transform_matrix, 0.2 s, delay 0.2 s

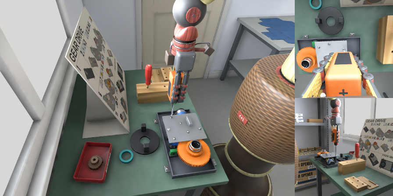R 492 -49 198, 0 0 -100, -4 -100 0, 41. Base. Camera 685 394 617, -15 -71 -69, -98 19 2
matrix: 0.999 -0.038 0.001 0.492 -0.038 -0.999 0.001 -0.049 0.001 -0.001 -1.000 0.198; gripper: 0.041
base: 0.000 0.000 0.000

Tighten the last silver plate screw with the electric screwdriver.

matrix: 0.999 -0.046 0.000 0.490 -0.046 -0.999 0.001 -0.049 0.000 -0.001 -1.000 0.193; gripper: 0.032
